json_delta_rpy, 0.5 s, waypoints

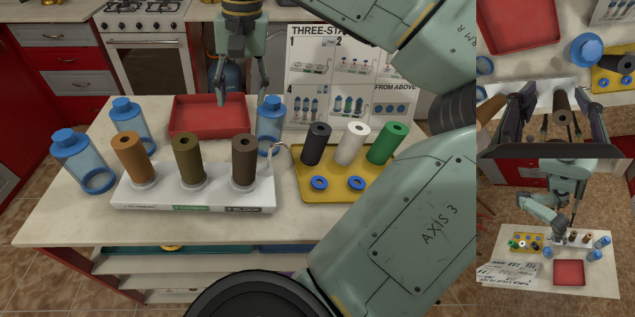R 630 99 218, 1 0 -100, 10 -100 0, 68. Base. Head 13 48. Camera 233 17 472, 65 15 -74, 22 -98 0

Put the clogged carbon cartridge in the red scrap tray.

{"arm": {"position": {"x": -109.4, "y": 90.0, "z": -9.4}, "rotation": {"roll": 0.2, "pitch": 0.3, "yaw": 0.0}}, "head": {"pan": -0.2, "tilt": -0.1}}
